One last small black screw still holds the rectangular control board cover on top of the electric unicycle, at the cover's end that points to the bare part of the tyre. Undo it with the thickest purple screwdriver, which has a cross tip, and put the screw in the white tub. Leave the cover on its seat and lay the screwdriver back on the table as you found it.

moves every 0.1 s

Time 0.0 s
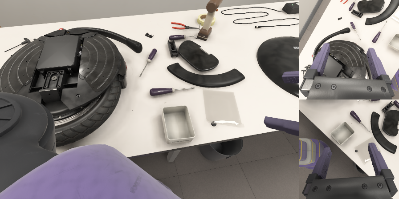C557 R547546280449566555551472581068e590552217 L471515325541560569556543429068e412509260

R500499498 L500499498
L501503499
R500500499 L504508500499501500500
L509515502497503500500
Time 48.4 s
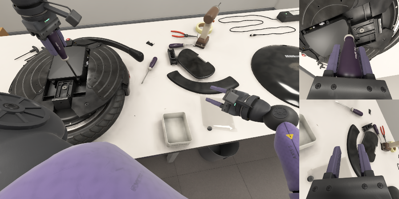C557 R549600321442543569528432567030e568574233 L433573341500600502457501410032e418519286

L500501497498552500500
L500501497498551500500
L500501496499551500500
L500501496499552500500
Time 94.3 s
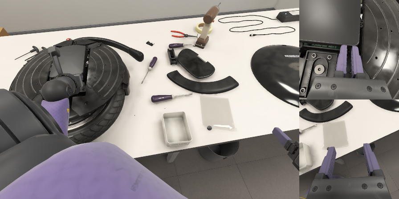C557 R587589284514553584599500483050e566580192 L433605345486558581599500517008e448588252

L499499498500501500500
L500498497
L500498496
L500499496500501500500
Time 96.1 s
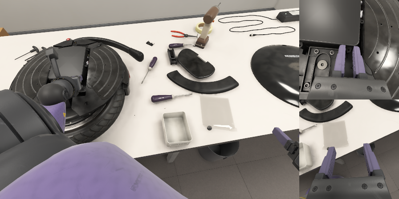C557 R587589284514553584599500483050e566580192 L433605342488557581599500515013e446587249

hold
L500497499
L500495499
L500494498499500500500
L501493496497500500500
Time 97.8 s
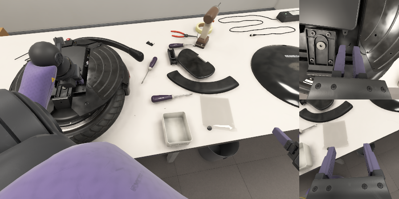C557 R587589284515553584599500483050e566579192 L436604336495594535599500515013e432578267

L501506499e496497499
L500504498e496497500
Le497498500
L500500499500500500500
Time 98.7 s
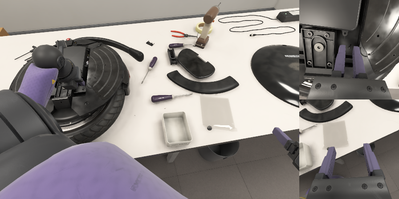C557 R587589284515553584599500483050e566580192 L436607335495594534599500515013e430577266

L500504498
L500505498
L500505499
L500503499
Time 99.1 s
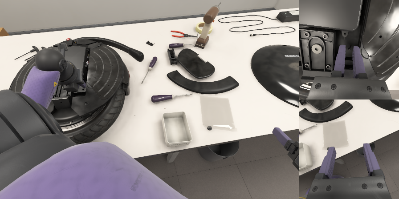C557 R587589284515553584599500483050e566580192 L436609335495594534599500515013e430577265

L500502499
hold
hold
hold
L500500498
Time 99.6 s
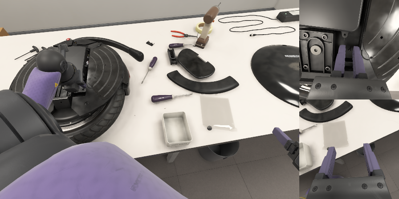C557 R587589284515553584599500483050e566580192 L436610335495594534599500515013e431578265

L500502498
L501504498
L501504499
L500503499
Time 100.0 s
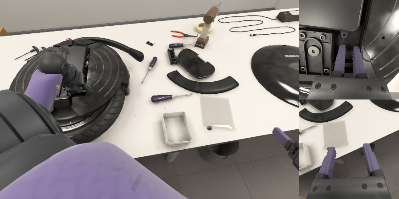C557 R587589284515553584599500483050e566580192 L437612335495594534599500515013e431578265

L500502498
L500501498
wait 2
L500500499
L500501500
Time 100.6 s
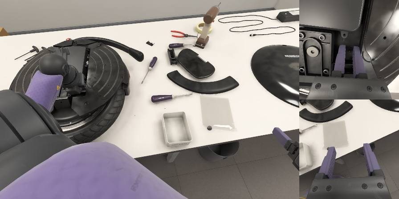C557 R587589284515553584599500483050e566580192 L437613335495594534599500515013e431578264

hold
hold
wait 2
L500500500500500500496
L500499500
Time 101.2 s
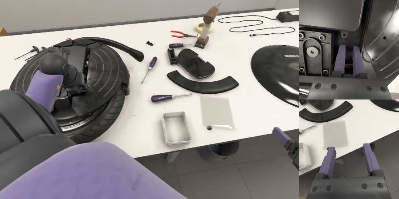C557 R587589285514553584599500483050e566580193 L437613336495594534599500515013e431578265

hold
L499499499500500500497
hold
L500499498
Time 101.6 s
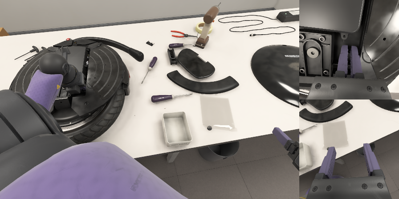C557 R587589284515553584599500483050e566580192 L436613335495594533599500515006e431578265

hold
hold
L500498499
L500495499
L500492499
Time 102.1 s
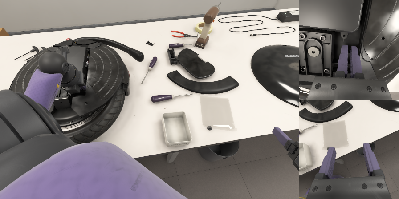C557 R587589284515553584599500483050e566579192 L437611335495594533599500515006e431578265

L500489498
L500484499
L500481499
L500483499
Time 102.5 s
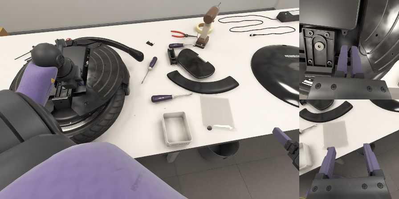C557 R587589284515553584599500483050e566580192 L437605335495594534599500515007e429576266

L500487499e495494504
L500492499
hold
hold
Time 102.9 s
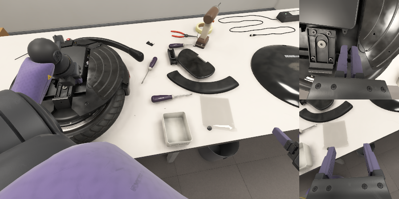C557 R587589284515553584599500483050e566580192 L437602335495594533599500515007e428575267

L503497498
L507494497e496496501
L513491494501501500500e492492502
L521489492501503500500e491490503
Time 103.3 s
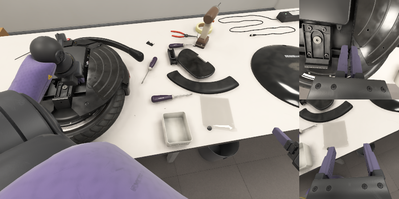C557 R587589284515553584599500483050e566579192 L441599334495594534599501514006e426573267

L531490489500506499500e493491505
L540493486500510499500e494491508
L546497484501515499500e495491510
L550500483501518499500
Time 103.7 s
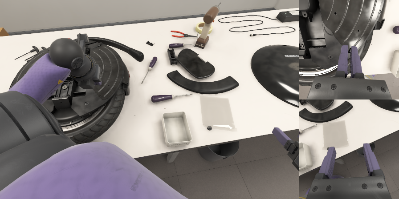C557 R587589284515553584599500483050e566580192 L459597329501593536600500496005e423569270

L552501482501519499500
L553501482501519499500
L553502482500519499500
L553503482500519499500
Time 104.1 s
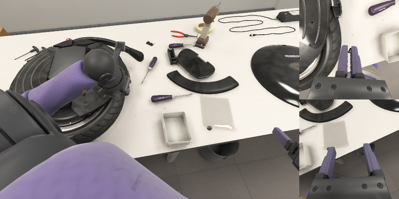C557 R586589284515553584599500483050e566580192 L479598322510593535596501472005e428570279

L550508482500518499500e525507523
L548514483499517500500e529511517
L545521483497516501500
L544525483497516502500
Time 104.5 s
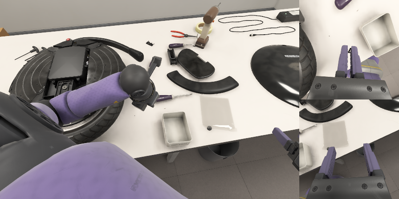C557 R586590284515553584599500483050e566580192 L502606314517594529584501446005e440575286

L543528484497515502500e534512508
L542528484496515502500e534509507
L538526485496514501500e533509502
L533522487497512501500
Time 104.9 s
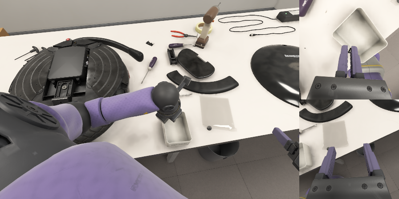C557 R586589284515553584599500483050e565579192 L520618308519596520571500430005e455580287

L524515491499509501500
L515509494499505500500
L507504496499503500500
L501501499500501500500
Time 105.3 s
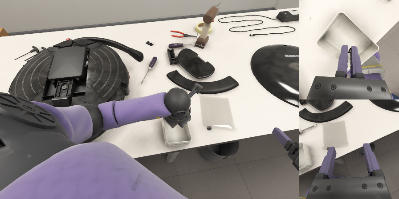C557 R586589284514553584599500483050e565580192 L526622306519597517566500425005e461582287

hold
L499499500
L499500499
L499504499
L499510500
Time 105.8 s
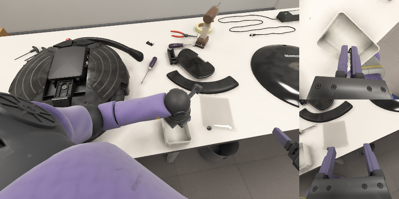C557 R586589284514553584599500483050e565579192 L525623306519597517566500425005e461582287

L499518500
L499524499
L499525499
L499522499
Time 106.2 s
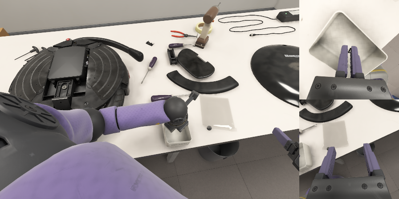C557 R586589284514553584599500483050e565580192 L526633306519597517566500425005e462583285

L499517499
L499512499
L499508500
L499505500500500500511
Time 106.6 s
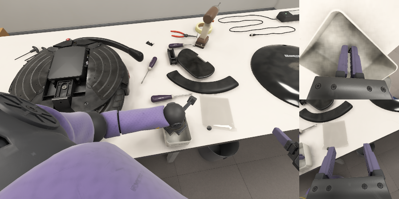C557 R586589284514553584599500483050e565579192 L526639306519597517566500425005e463584283

hold
hold
hold
hold
